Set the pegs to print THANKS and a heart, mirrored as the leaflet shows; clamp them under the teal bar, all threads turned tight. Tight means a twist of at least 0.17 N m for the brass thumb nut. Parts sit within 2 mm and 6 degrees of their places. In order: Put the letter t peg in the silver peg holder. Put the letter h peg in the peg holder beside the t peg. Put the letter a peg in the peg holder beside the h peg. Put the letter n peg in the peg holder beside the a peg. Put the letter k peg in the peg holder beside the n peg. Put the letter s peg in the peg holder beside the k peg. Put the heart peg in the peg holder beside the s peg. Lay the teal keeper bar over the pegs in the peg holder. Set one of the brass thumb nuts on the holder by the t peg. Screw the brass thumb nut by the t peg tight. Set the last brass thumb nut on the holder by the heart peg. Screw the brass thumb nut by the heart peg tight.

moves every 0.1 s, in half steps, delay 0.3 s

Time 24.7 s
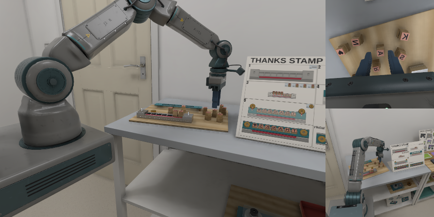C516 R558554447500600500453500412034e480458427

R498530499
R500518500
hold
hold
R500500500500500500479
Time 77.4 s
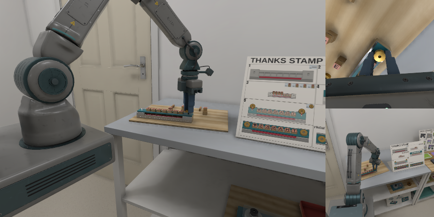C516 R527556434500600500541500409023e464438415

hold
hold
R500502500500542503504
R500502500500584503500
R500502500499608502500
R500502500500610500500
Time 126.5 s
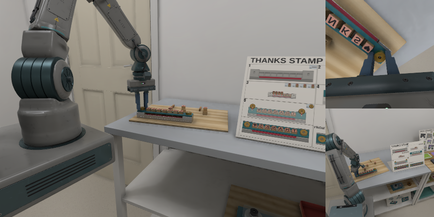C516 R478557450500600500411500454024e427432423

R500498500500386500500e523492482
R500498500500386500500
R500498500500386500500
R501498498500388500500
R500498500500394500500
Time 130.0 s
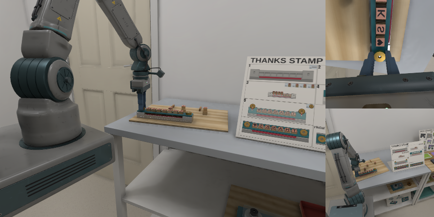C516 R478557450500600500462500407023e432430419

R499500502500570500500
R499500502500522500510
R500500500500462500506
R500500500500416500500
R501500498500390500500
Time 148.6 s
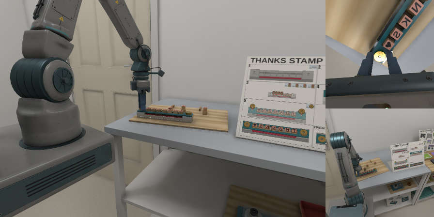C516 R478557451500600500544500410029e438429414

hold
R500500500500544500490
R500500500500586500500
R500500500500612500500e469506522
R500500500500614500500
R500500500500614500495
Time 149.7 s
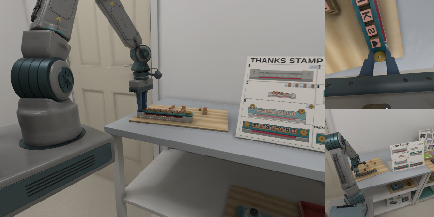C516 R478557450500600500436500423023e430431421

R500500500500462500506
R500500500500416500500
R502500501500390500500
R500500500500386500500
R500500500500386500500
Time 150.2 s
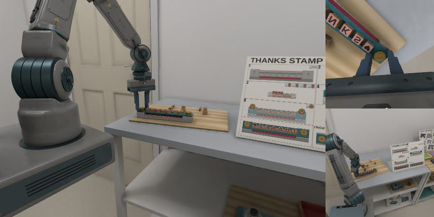C516 R478557450500600500421500439033e430431421

R500498500500386500500
R500500500500386500500
R500500500500394500500
R500500500502430501500
R500498500502478501490
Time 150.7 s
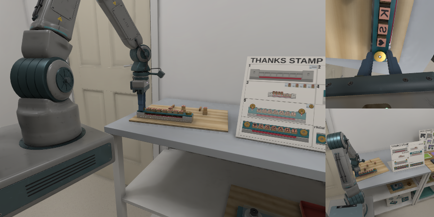C516 R478557451500600500507500400029e436429416

R498500499500538500500
R500500500500584500500
R500500500500610500500e471506521
R500500500499616502495
R500500500499614502500
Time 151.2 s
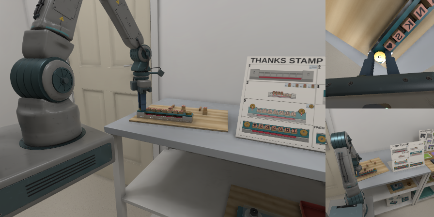C516 R478557451500600500529500404023e437429415

R500500500500614500500
R500500500500614500500
R500500500500606500500
R500500500500570500500
R500500500500522500510
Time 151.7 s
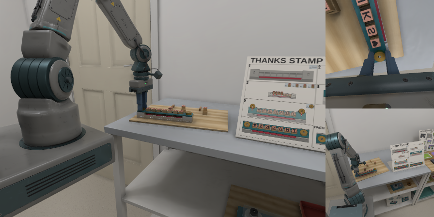C516 R478557450500600500436500423023e430431421

R500500500500462500506
R500500500500416500500
R500500500500390500500
R500500500500386500500
R500500500500386500500
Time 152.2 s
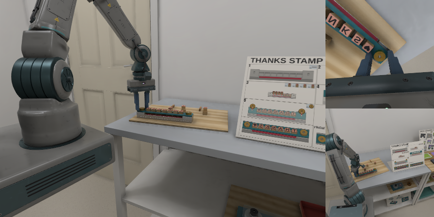C516 R478557451500600500421500439029e430431421

R500500500500386500500
R500500500500386500500
R500500500501394498500
R500498500501430498500
R500500500500478500490
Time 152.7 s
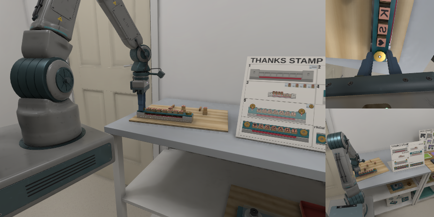C516 R478557451500600500507500400029e437429416

R500500500499538502500
R500502500499586502500
R500502500500610500500e471506524
R500502500500614500495
R500502500500616500500
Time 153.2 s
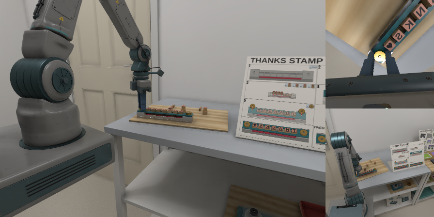C516 R478557451500600500529500404023e437429415

R500502500500616500500
R500502500499614502500
R500502500499606502500
R500502500499572502500
R500502500500524500510
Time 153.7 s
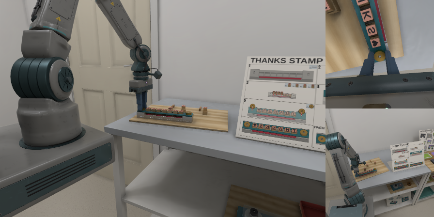C516 R478557451500600500437500422023e430431421

R500502500500462500506
R500502500500416500500
R503500500500392500500
R500498500501394498500
R500498500500430500500
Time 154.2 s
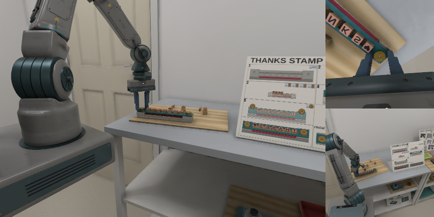C516 R478557451500600500421500439029e430431421

R500500500500470500490
hold
R500502500
hold
R500502500500502500495
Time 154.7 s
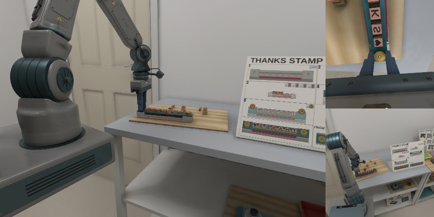C516 R478557451500600500470500405023e434430418

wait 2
R500502500500544500500
R500502500500588500500
R500502500500614500500
R500502500500610500500e466512527
R500502500500574500500
R500500500500526500504
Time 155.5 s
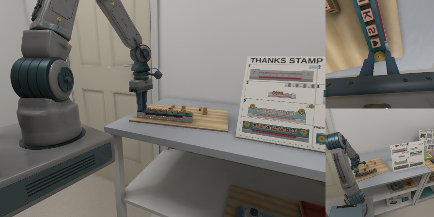C516 R478557451500600500438500421024e431431420

R500500500500466500500
R500500500500418500500
R500500500500392500500
R500498500500394500500
R500500500500430500500
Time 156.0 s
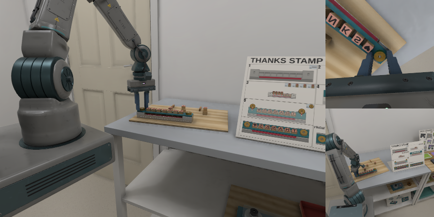C516 R478557450500600500421500439029e430431421

R500500500500470500489
R500500500
hold
hold
hold
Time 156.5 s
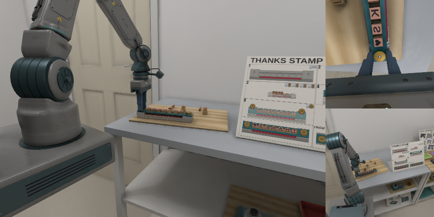C516 R478557451500600500470500405024e433430418

hold
R500500500500516500500
R500502500500534500500
R500502500500544500500
R500502500500540500500
R500502500500528500500
hold
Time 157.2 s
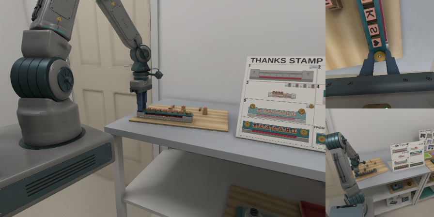C516 R478557451500600500453500412023e432430420

hold
hold
R500502500500502500510
R500502500500502500505
hold
hold
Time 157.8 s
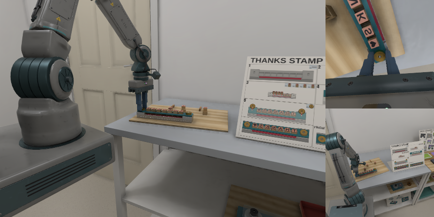C516 R478557451500600500443500418023e431430420

hold
hold
R500480500
R502456497500500500540
R508424486502500501540
R518404471500500500540
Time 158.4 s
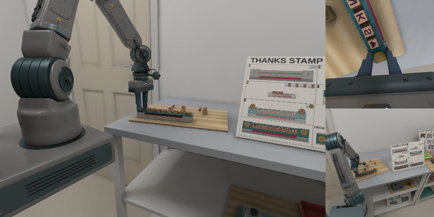C516 R478557451500600500442500418028e431430420

R526392457500500500540
R528396451500500500537
R522414462
R513438478
R505466493
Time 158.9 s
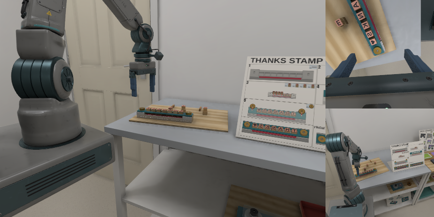C516 R482534443500600501442500418110e429422398

hold
hold
hold
hold
hold
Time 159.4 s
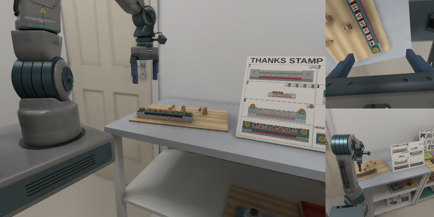C516 R484525440500600500442500418110e429420389

hold
hold
hold
hold
hold
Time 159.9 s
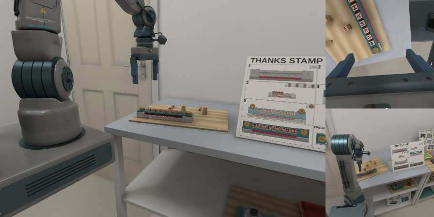C516 R484525440500600500442500418110e429420389

hold
hold
hold
hold
hold
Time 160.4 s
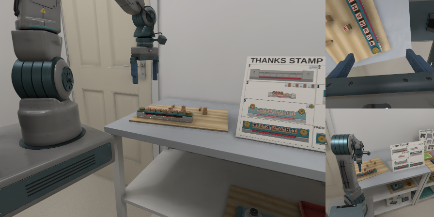C516 R484525440500600500442500418110e429420389

done
